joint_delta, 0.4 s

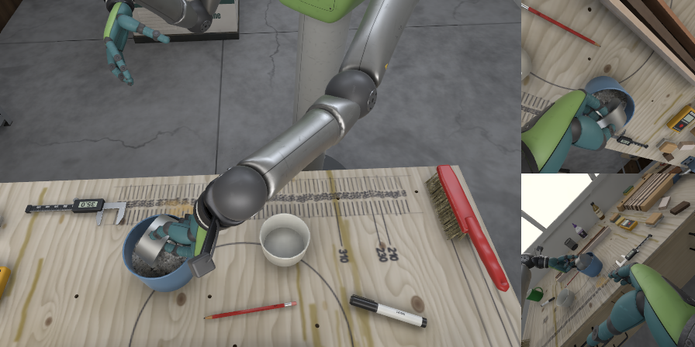R joints 24 18 0 114 63 -84 60, 527 -114 223, -9 92 -38, 96 -1 -26, 96, tips 15 -12 123, 21 106 124, 4 106 125, -13 107 122, -28 104 102. L joints 60 12 -8 45 44 -86 114, 773 187 136, 44 -85 -29, 6 -30 95, 0, tips 16 -44 121, 21 -58 125, 1 -54 123, -10 -43 56, -22 -42 51. Camera 852 516 696, -43 -40 -81, -66 75 -3

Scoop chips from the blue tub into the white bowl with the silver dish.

R500500500499500500500500 L538481397504393468518500t499475487i500518492m504513492r500501500l501501501
